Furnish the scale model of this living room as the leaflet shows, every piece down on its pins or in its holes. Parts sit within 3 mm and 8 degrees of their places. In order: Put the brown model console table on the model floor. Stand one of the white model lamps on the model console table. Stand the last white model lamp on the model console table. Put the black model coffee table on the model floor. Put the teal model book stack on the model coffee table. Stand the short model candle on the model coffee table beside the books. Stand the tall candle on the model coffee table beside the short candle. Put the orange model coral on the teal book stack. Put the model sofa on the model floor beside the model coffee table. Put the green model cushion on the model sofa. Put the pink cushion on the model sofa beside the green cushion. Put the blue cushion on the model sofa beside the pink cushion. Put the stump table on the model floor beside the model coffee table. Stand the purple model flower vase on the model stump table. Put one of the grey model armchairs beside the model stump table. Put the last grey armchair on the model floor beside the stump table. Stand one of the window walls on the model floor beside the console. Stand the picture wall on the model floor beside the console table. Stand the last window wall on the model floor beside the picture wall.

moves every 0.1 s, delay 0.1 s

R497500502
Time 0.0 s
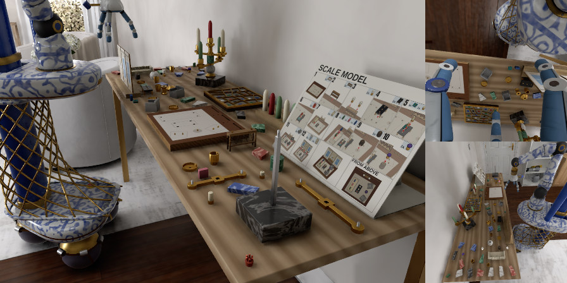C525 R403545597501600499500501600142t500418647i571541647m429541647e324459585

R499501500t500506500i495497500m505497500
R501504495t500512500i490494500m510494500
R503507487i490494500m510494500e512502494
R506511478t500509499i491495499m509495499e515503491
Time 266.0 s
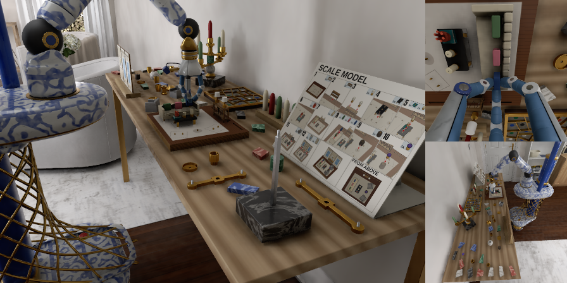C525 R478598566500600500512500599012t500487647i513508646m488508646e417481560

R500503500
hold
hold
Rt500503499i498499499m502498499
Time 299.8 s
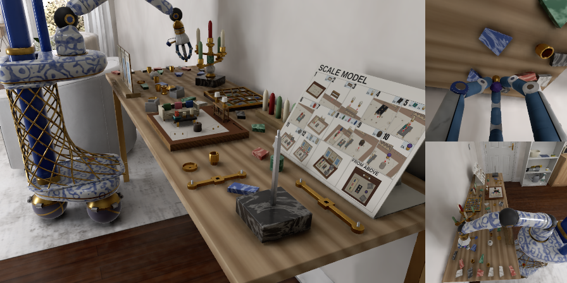C525 R458595766518597517486485598017t500484646i514508646m485508646e379497739

R488490453
R488491453
R488491453
R488491453
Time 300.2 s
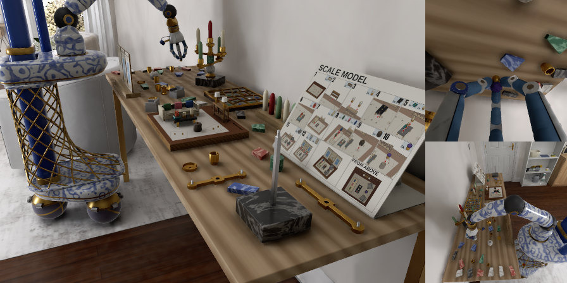C525 R452590745518597518486485598017t500484646i514508646m485508646e376484728

R488491454
R488491453e491482478
R488490453e491484480
R488490453
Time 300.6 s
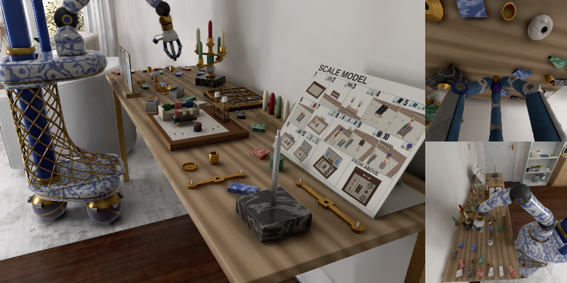C525 R446586724518597517486485598017t500484646i514508646m485508646e373476717

R488491454
R489492458
R491494465
R494496475
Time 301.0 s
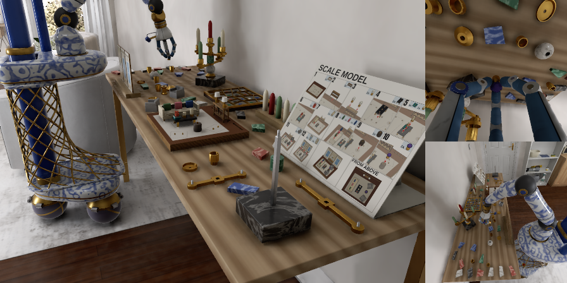C525 R441581705518597517486485598017t500484646i514508646m485508646e369470707

R497498485
R498500493
hold
R500501500499499501500
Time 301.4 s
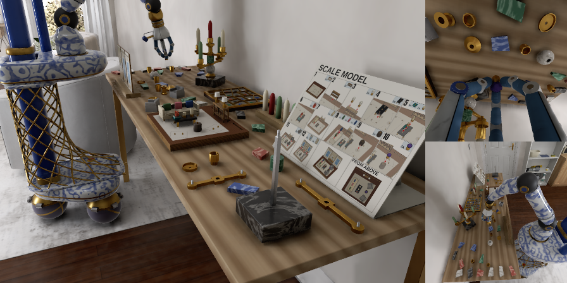C525 R439580699518597517486485598017t500484646i514508646m485508646e368468703

hold
R501501500500500500500
hold
R500501500 B500498500
B499494500
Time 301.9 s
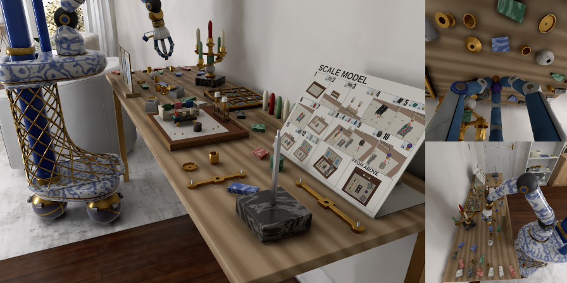C525 R439580699517597517485486598017t500484646i514508646m485508646e368469703

B498490500
B497485500
B496481500
Ri497498499m504497498 B495478500
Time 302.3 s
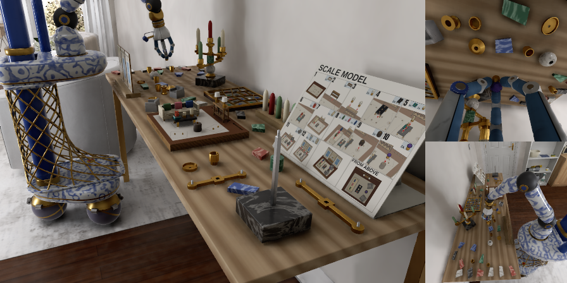C525 R440580695517597517485486598017t500484646i514508646m485508646e369469699

B494475500
B493470500
B493467500
B492464500
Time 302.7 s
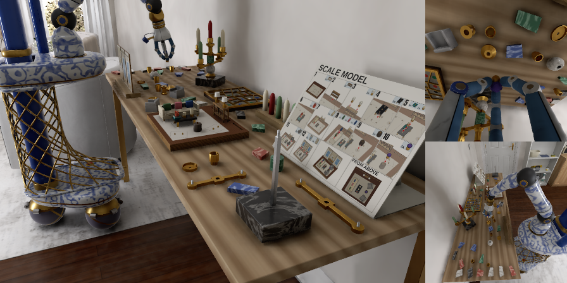C525 R442580684517597517485486598017t500484646i515508646m485508646e371469688

B492461500
B491458500
B490455500
B490453500
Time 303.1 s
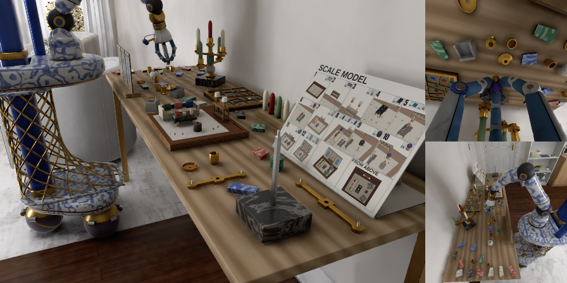C525 R446580666517597517485486598017t500484646i515508646m485508646e374469670

B490451500
B489450500
B488451501
B489448500
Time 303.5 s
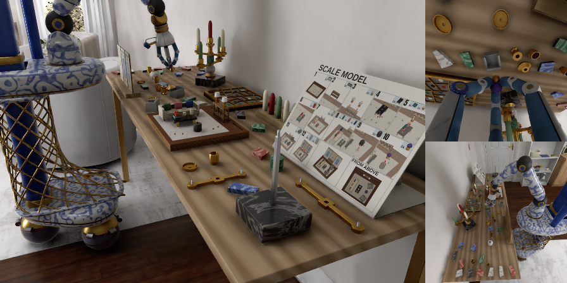C525 R450580645517597517485486598017t500484646i514508646m485508646e375466650

B489446500
B489446500
B488447500
B487448499
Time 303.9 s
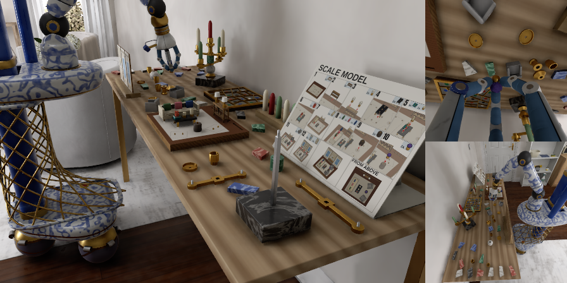C525 R454580620517597517485486598017t500484646i514508646m485508646e379466626

B489449499
B491449500
B490451501
B489452501
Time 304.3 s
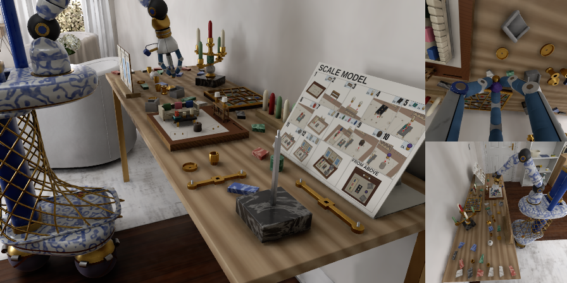C525 R459580597517597517485486598017t500484646i514508646m485508646e387468604

B490453500
B491456500
B491460500
B492464501
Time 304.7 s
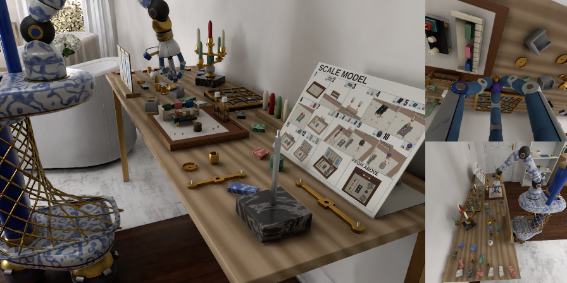C525 R463581578517597516485487598017t500484646i514508646m485508646e391468582

B492464500
B493467500
B494471500
B495476500
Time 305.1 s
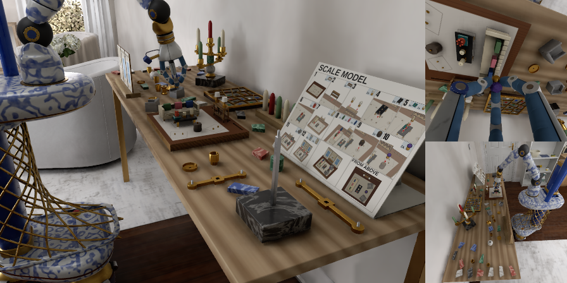C525 R466581561517597517485486598017t500484646i514508646m485508646e394468565

B495480500
B496483500
B497487500
B499491500
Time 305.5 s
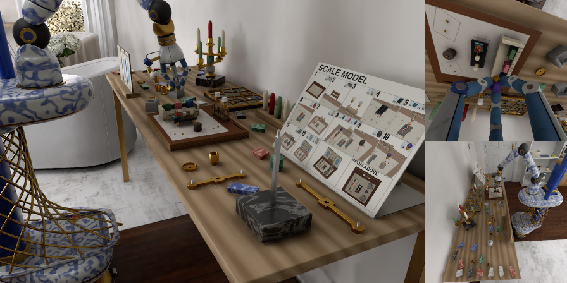C525 R468580551517597517485486598017t500484646i514508646m485508646e396468555

hold
hold
hold
hold
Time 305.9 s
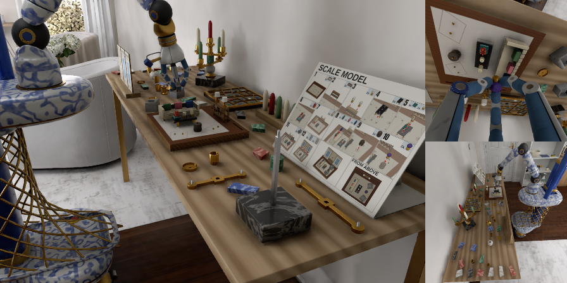C525 R469581549517597517485486598017t500484646i514508646m485508646e397468553

hold
R503502496
R507504490i497500499m504498498
R513508481
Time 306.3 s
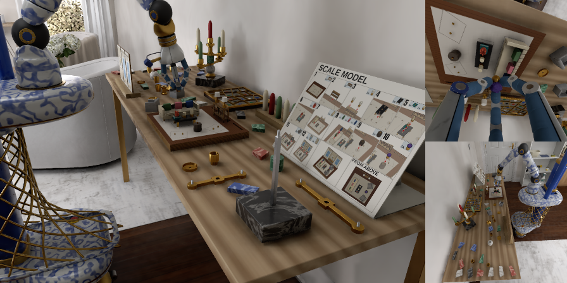C525 R469581548517597517485486598017t500484646i514508646m485508646e397469553

R519511474
R523513469
R524515466
R523516467500501499500
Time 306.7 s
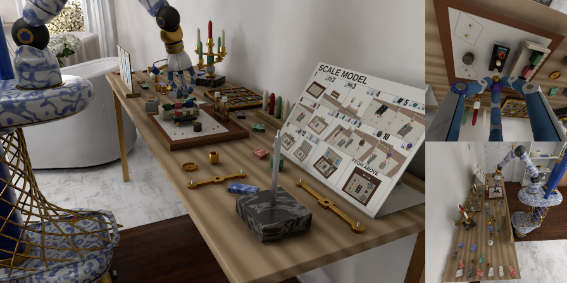C525 R477585537516597517485486598016t500484646i514508646m485508646e406475548

R520517472
R514518480
R508517488e512515495
R504513494
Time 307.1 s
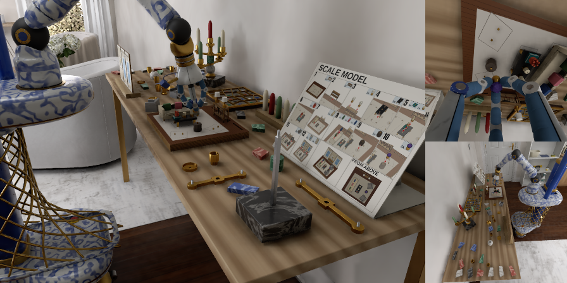C525 R485593525517597517486485598016t500484646i514508646m485508646e414484540

R501508499
R500504500
hold
hold
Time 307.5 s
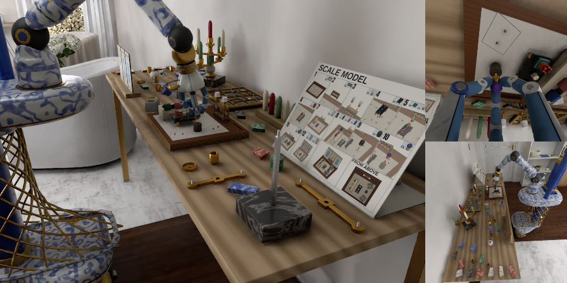C525 R486598523517597517486486598016t500484646i514508646m485508646e417487540

hold
hold
hold
R499499500
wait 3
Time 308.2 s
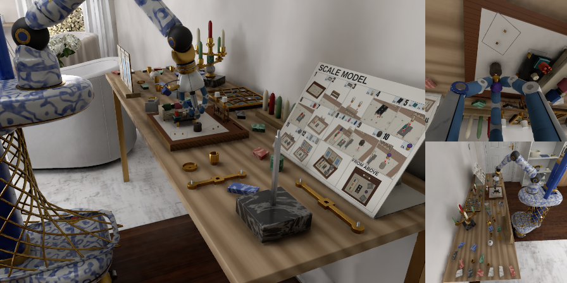C525 R486597523518597517486486598016t500484646i514508646m485508646e417487540

R500502501501500499500
R500505501501500498500
R500507500501500498500i497499499m504499499
R500508500501500498500
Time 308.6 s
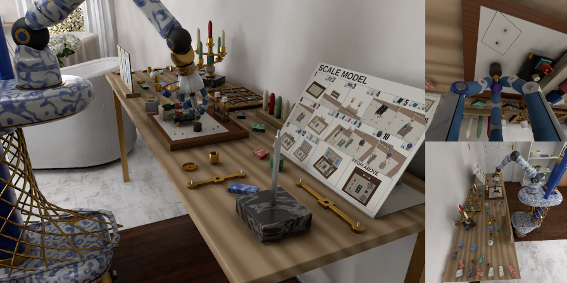C525 R486599524519597518486485598016t500484646i514508646m485508646e417487539

R500507500
R500504500
hold
R500500500
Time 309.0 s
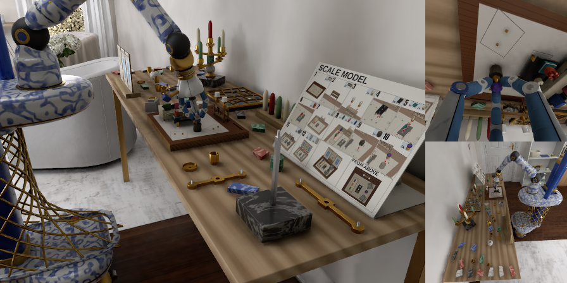C525 R486602524521596518485485598017t500484646i514508646m486508646e417488538

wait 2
Rt500501499i499499499m502499499
Rt500501500i499500500m501500500
Rt500499500i501501500m499501500
Rt500498500i501501500m498501500
Rt500497500i502501500m498501500
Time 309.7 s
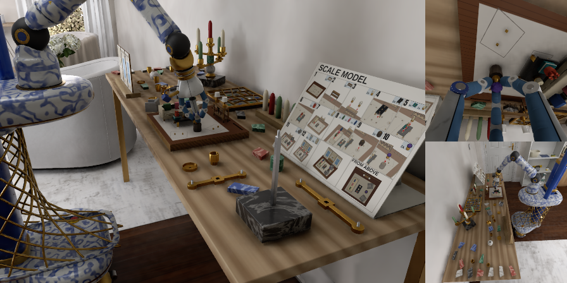C525 R486602524521596518485485598018t500484646i515508647m485509647e417488538

Rt500496500i503502500m497501500
Rt500496500i503502500m497502500
Ri503502500
Rt500498500
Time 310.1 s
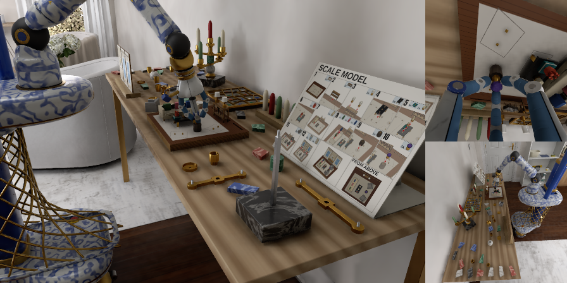C525 R486601524521596518485485598025t500480646i518510647m482510647e417488538

hold
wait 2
R500498500t500494500i505503500m495503500
R500494500t500488500i510506500m490506500
R500487500t500484500i514508500m486508500
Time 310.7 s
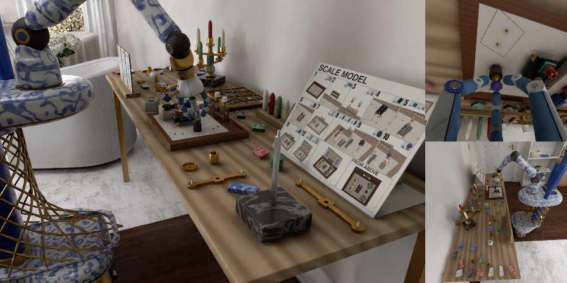C525 R486601524521596518485485598033t500475646i521512647m479512647e417488538

R499480502500499500500t500482500i516509500m484509500
R494475508499497500500t500487500i513507500m487507500
R490473515498496500500
R485476524497493501500
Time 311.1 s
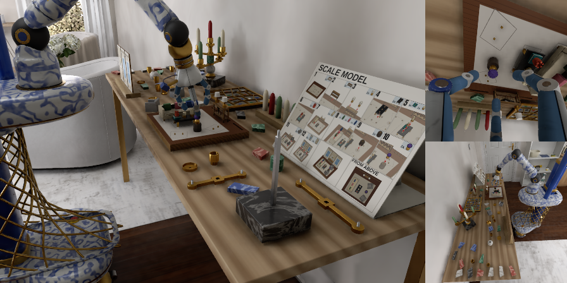C525 R485591526520596518483486597071t500456646i538521647m463521647e413483540

R480480532496491501500
R476483537496489501500e478480524
R474484540495488502500
R475484541495488502500
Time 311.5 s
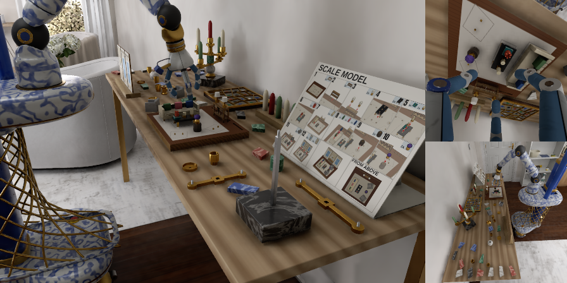C525 R475583541517597515469491595075t500455646i540523647m460523647e404473548

R475485540496488502500
R474488540496488502500
R475492539496488502500
R475499539496488503500
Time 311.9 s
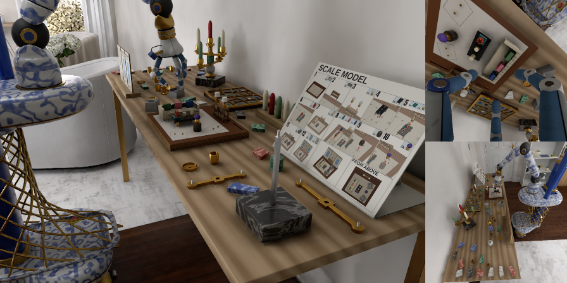C525 R464577559513599510452497588075t500455646i540523647m460523647e393466557

R476508538496489503500
R477515538497489502500
R476520537497489502500e498505520
R476522537497489503500e499507523
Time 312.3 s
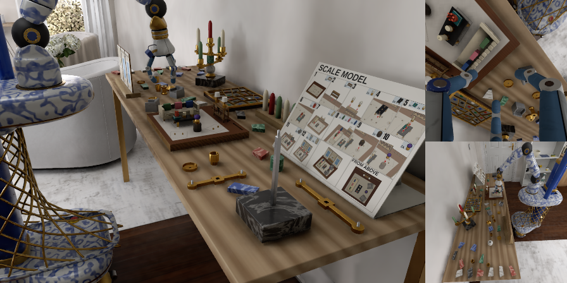C525 R454581576508599506437500578075t500455646i540523647m460523647e388465564

R476523537497489503500
R477523537497489502500
R477522536498489502500
R479520533498490502500
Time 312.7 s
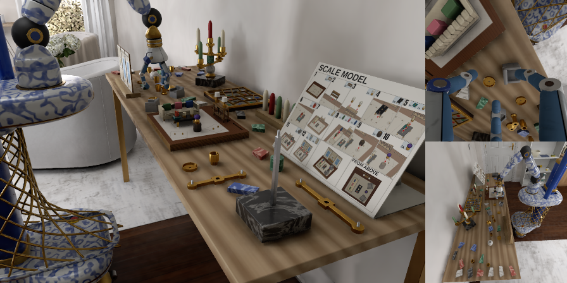C525 R443592593504600502425501566075t500455646i540523647m460523647e388469574

R482517527498492502500
R488512520499494502500
R493507512500496501500
R496503505
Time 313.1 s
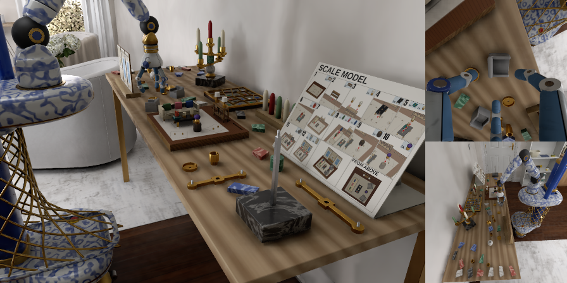C525 R437599604501600500418501557075t500455646i540523647m460523647e389473582

hold
hold
hold
hold
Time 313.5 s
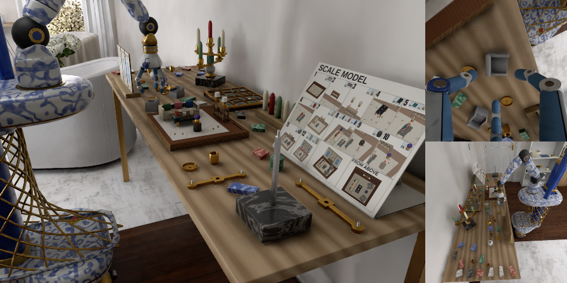C525 R436599605501600500417500556075t500455646i540523647m460523647e389473582

R501500499500498500500
R502500498500496500500
R503501497500492500500
R503502495500488500500
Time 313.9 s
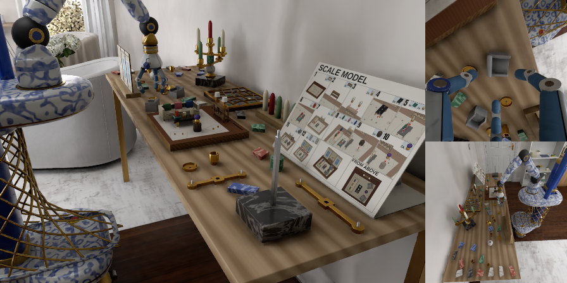C525 R436599604501600500415500552075t500455646i540523647m460523647e390473582

R504503494500486500500
R505503493500485500500e506502497
R505503493500484500500
R505504493500484500500
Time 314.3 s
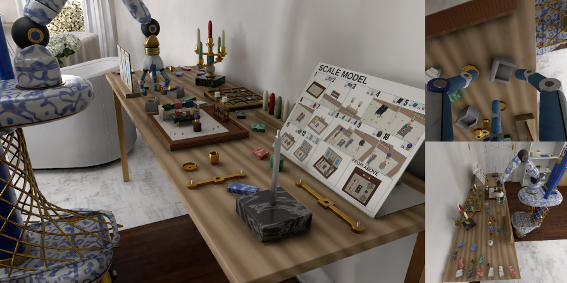C525 R438601602501600500405501532075t500455646i540523647m460523647e392474580

R505506494500486500500
R504508496500489500500
R502512497500493500500
R501515498500496500500
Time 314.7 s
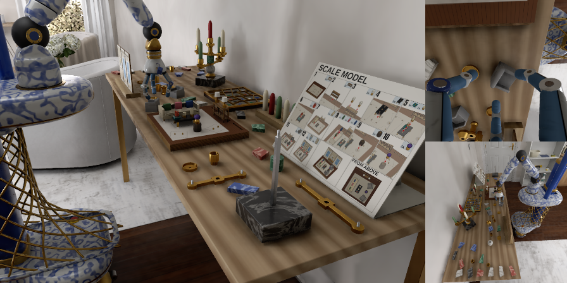C525 R440604599500600500401500513075t500455646i540523647m460523647e396475578

R501515499
R500514499
R500510500
R500506500
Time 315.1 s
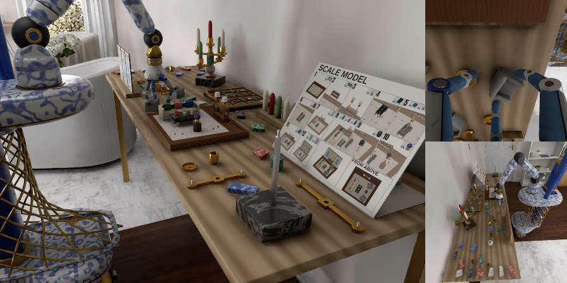C525 R440610599500600500401500511075t500455646i540523647m460523647e400479579

hold
hold
hold
R500500500i493496500m507496500
hold
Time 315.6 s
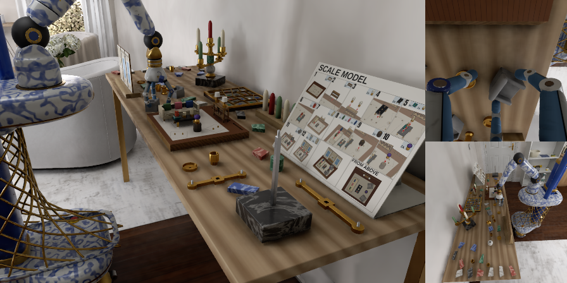C525 R440611599500600500401500511075t500455646i540523647m460523647e401480579

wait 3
Ri497499500m502499500
Ri496499500m503499500
Ri495499499
Ri494499499m504499499
hold
Rm505499498
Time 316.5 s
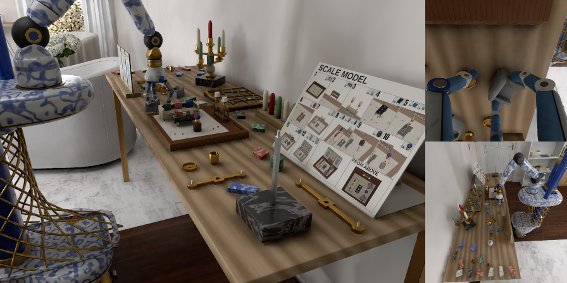C525 R440611599500600500401500511065t500455646i533519647m467519647e401480579

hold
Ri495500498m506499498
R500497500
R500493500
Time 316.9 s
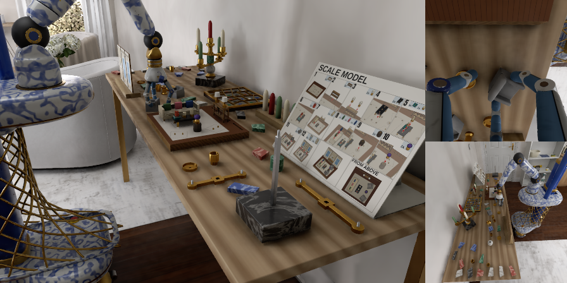C525 R440611599500600500401500511064t500455646i533519646m467518646e401480579

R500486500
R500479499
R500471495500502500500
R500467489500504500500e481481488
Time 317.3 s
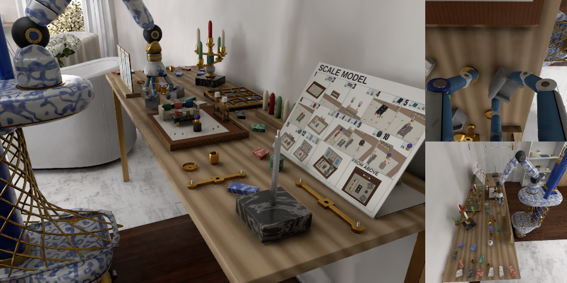C525 R440604599501600500401501511064t500455646i533519646m468518646e398477577

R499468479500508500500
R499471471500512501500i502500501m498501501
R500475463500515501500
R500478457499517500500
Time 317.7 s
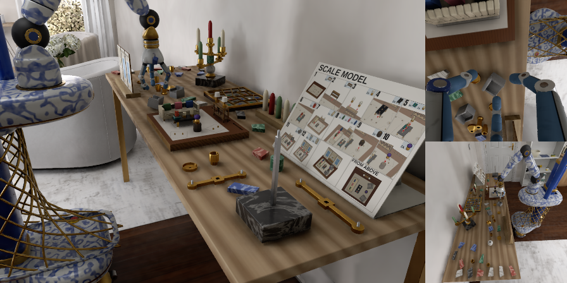C525 R440590588501600501403501526061t500455646i530519646m470518645e389468570

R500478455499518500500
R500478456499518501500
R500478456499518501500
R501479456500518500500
